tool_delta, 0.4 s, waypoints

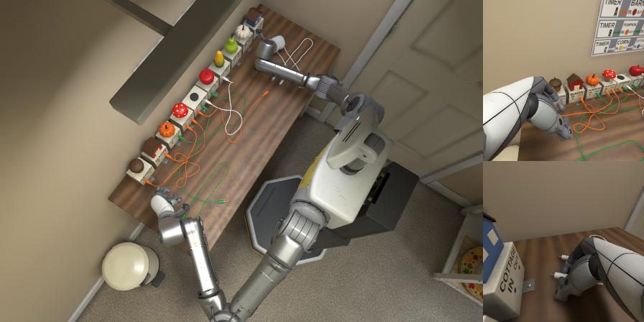R 237 1509 1098, -22 84 50, 91 0 41, 0, tips 18 37 122, 19 60 123, 7 47 79, -11 44 71. L -189 1311 261, 29 84 46, 84 0 -54, 5, tips 17 -36 122, 18 -66 124, 7 -47 80, -11 -44 72. Base. Camera 1513, 5 96 29, 100 -6 0

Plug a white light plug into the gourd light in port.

R506500492501500499500t502522490i504479487m500500495r500500495 L501500500500500500499t500500500i500501500m500500500r500500500 B500500500
